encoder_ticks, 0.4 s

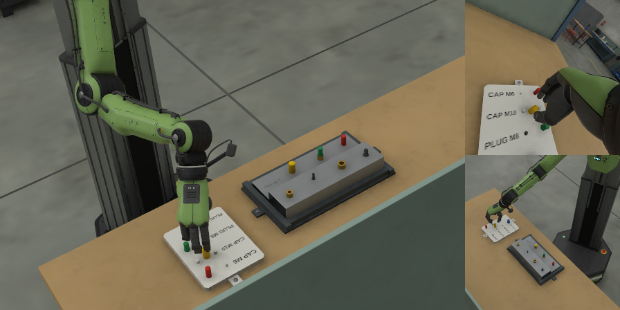R joints 19 32 78 -77 57, 532 -484 67, 0 0 -100, 46 -89 0, 27, tips 15 26 124, 24 68 125, 6 68 125, -10 40 66. Torso joints 818. Base. Camera 1246 -1347 1271, -44 61 -66, 85 52 -8
2260,2414,2931,1167,2701,27,15,26,124,24,68,125,6,68,125,-10,40,66,818,0,0,2048

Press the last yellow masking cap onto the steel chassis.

2251,2409,2911,1206,2689,21,15,30,123,23,65,125,6,66,125,-10,40,66,818,0,0,2048
